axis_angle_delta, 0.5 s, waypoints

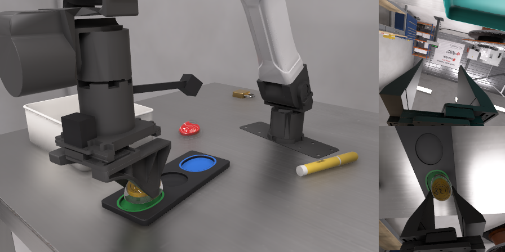R 411 -240 35, -1 1 -100, -34 94 1, 41. L 350 299 117, 96 -2 -30, 1 100 -4, 75. Camera 593 122 254, -55 -77 -33, -82 58 0

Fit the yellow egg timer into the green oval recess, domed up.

right position: 0.0 -0.2 -0.8; rotation: -0.13 -0.64 0.76 0.4; gripper: 3.1
left position: 0.0 0.0 0.0
